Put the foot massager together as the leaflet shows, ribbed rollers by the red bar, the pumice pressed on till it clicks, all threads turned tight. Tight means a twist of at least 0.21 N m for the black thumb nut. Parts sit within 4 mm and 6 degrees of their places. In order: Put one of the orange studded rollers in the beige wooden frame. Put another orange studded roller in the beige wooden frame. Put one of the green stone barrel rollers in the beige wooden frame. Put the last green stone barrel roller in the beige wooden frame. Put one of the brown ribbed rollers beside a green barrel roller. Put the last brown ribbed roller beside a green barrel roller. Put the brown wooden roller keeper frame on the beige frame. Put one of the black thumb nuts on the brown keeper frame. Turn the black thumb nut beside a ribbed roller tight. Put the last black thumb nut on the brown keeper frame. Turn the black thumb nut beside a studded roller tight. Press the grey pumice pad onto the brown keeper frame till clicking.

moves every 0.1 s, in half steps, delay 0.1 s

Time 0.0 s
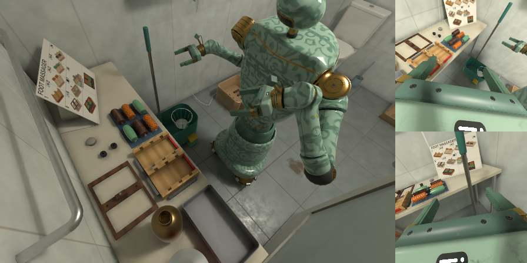C556 R476676496408521467467504594110e595688509 L538631371421552532540504592110e613655315

hold
R500496500 L501496502e507488496
R501486502e501488504 L501484502e521464488
R503472501e501476509 L503470501e533444488
R503460501e501466509 L504458502e535432491
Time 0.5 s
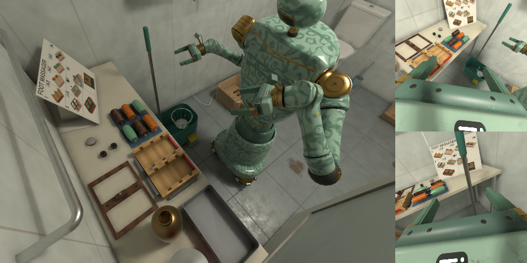C556 R476674497408521467467504594110e595687509 L538629371421552532540504592110e615652314

R501450502498500501500e498464508 L504450502e533426495
R500442500e495462511 L502442499498500501500e528418496
R500446500e495464511 L502446499e525428498
R500452500e497464507 L500452500e520438501
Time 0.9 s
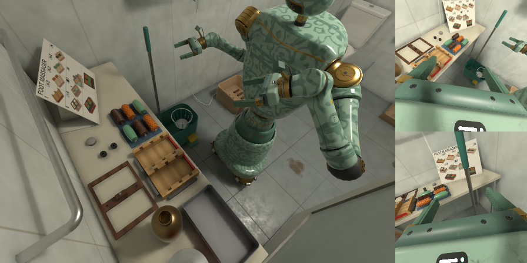C556 R476663497408520467467504594110e595679511 L539618371421552532540505591110e621636313

R501456502e498464504 L500456500e519446504
R500458500e499464503 L501456502e518448505
R502458499e499462503 L501456502e518448505
R500454500e498462504 L500456500e515446505
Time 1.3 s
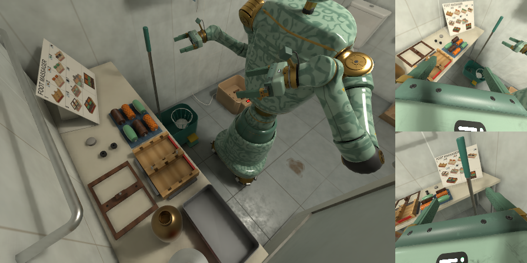C556 R476654496408520467467504594110e594671512 L539608371421552532540505591110e625623313

R501456502e498462504 L499456498e515448505
R500456500e498462504 L499456498e515448505
R500458500e499462503 L500456500e515448505
R500456500e497462502 L500456500e514448503
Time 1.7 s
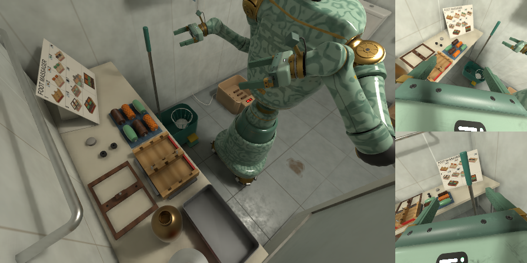C556 R476646497408520467467504594110e594663513 L539600371421552532540505591110e628611314

R500458500502500499500e498462504 L500458500502500499500e514448503
R500464500e501460502 L499462498e515452505
R500472500e504462499 L500472500e517458503
R500486500e504476499 L500486500e513472501
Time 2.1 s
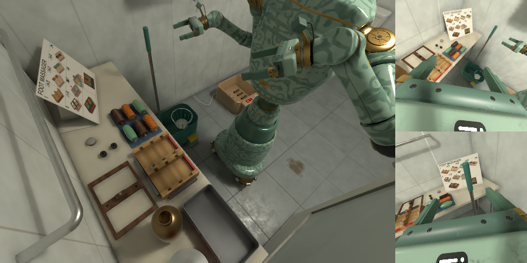C556 R476637496408521467467504594110e593655513 L538591371421552532540504591110e631600315

hold
hold
hold
hold
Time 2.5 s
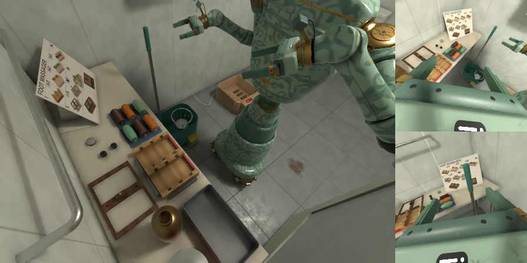C556 R476636496408521467467504594110e594652513 L538590371421552532540504591110e632597315

hold
R504486488493496504460 L492510498511496498500
R504474473484492508460 L481522493523494495500
R506464462477488513460 L475534490532494494500
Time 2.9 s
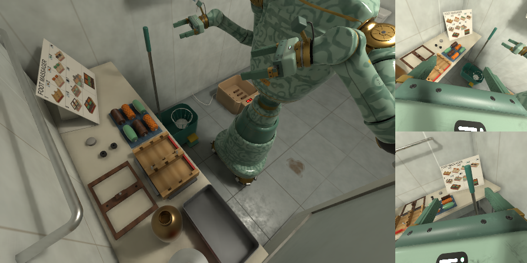C556 R477634495408518465465506594090e594652513 L537591371421551534539499592110e632597315

R506456458474484515472 L471540488535492491500
R507452457471484514500 L469542489537492490500
R509450456471484514500 L469544489537490490500
R510450457471484514500 L471546488538490492500
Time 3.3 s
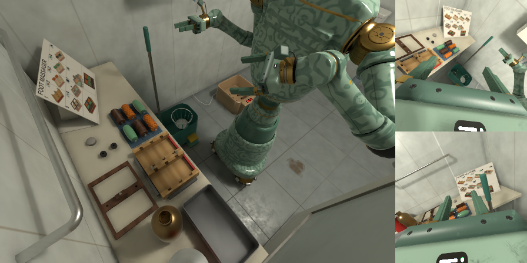C556 R478626487411504455456518588047e593653511 L532599369422548541534476591110e632605317

R510452460470484513500 L474548486535490491500
R511452462469486511500 L477552487537488490500
R510452465468486509500 L477554487537488490500
R509454466468486506500 L481558486534488490500
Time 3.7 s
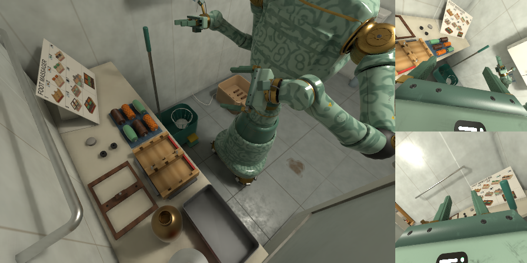C556 R480615477418483446444533576047e591654507 L525611366422540548523447582110e633614321

R507456467468486506500 L485564484534486490500
R505456468467486505500 L488566486533484488500
R505460471469486504500e482510473 L491570487534484487500
R503468476475490502500e485506488 L496574486534484487500
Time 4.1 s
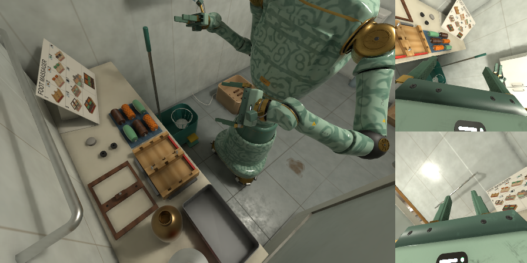C556 R481606470424466444435547559047e588657500 L522625363420535549509427567110e635622325

R502478484482492502500e491502497 L500578488532484486500
R502486492491496501500 L505582489532484486500
R501494497497498499500 L509586492532482486500
L512590492531482485500
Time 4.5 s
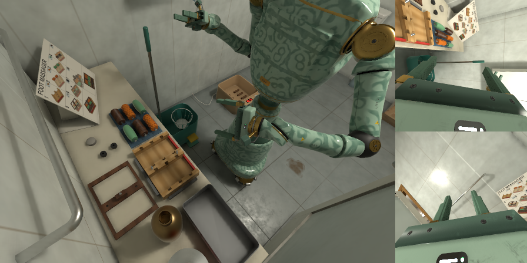C556 R481602467427459445432553551047e585657499 L522642360418531548494412547110e638629330

L516590495531482485500
L521592498531482485500
L527594501530480483500
L532598505528480481500
